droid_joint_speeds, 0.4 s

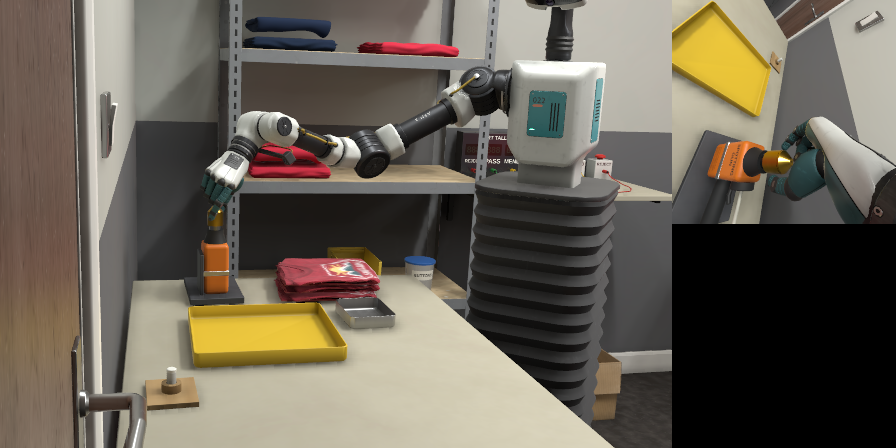R joints 38 46 66 44 -67 -45, 556 -613 198, 13 -37 -92, 94 33 0, 27, tips 15 17 125, 15 76 125, 6 43 68, -10 42 59, -22 41 54. Torso joints 393. Base. Camera 1970 397 539, -88 -44 -20, -46 89 4

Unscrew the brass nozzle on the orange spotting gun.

[0.26, -0.25, -0.28, -0.94, -0.18, 1.95, 0.72, 0.000, 0.000, 0.000, 0.000, 0.000, 0.000, 0.000, 0.002, 0.007, 0.000, 0.000, 0.007, -0.001, 0.000, 0.006, 0.000, 0.000, 0.000, 0.000]
